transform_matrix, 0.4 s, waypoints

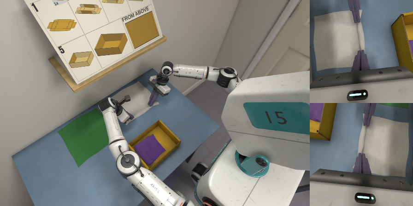R 604 -110 17, 5 43 -90, 99 -11 1, 2. L 622 34 17, -5 -42 -91, -99 12 0, 2. Base. Camera 183 332 969, 36 -41 -84, -73 -69 2
right matrix: 0.096 0.994 0.053 0.604 0.898 -0.109 0.426 -0.110 0.429 0.007 -0.903 0.017; gripper: 0.002
left matrix: -0.107 -0.993 -0.049 0.622 -0.901 0.117 -0.418 0.034 0.421 -0.001 -0.907 0.017; gripper: 0.002
base: 0.000 0.000 0.000

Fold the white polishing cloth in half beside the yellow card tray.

right matrix: 0.099 0.994 0.044 0.605 0.902 -0.109 0.418 -0.112 0.421 -0.002 -0.907 0.018; gripper: 0.000
left matrix: -0.107 -0.993 -0.049 0.623 -0.902 0.117 -0.416 0.034 0.419 0.000 -0.908 0.021; gripper: 0.000
